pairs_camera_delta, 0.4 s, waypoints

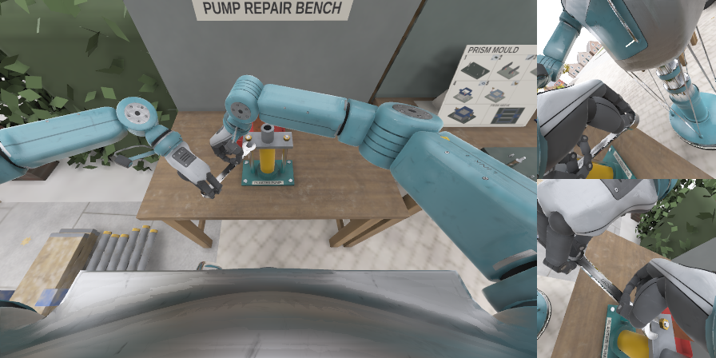R -108 -49 538, 17 64 75, -87 -26 42, 0, tips 18 39 104, 20 51 106, 6 44 64. L -160 35 478, 15 60 78, -85 -32 42, 0, tips 17 -48 121, 20 -59 127, 3 -57 126. Base. Head 0 58. Camera 649, 0 -53 -85

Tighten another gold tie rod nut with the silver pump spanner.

R: position x=+11 y=+4 z=-2 rotation rx=-0.2 ry=-3.4 rz=-5.4 thumb thumb_x=+0 thumb_y=+3 thumb_z=+2 index index_x=+0 index_y=-1 index_z=+2 middle middle_x=+0 middle_y=+0 middle_z=+10 | L: position x=+22 y=+8 z=-5 rotation rx=+0.0 ry=-2.7 rz=-5.4 thumb thumb_x=-1 thumb_y=-27 thumb_z=-17 index index_x=+0 index_y=+20 index_z=-8 middle middle_x=+2 middle_y=+12 middle_z=-7
